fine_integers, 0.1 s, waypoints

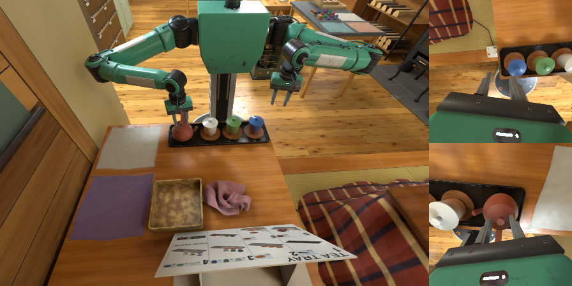R 439 -263 102, -1 0 -100, 25 -97 0, 40. L 469 159 219, -1 0 -100, -26 -96 0, 40. Base. Camera 1104 -180 725, -64 7 -76, 9 100 2
43894,-26328,10212,31140,4029,-93,4017,46874,15937,21913,-31127,4161,90,4034,0,0,0

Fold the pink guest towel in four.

43857,-26334,10949,31158,3928,-112,4017,48465,14714,21485,-31144,4268,56,4034,-1,-2,0
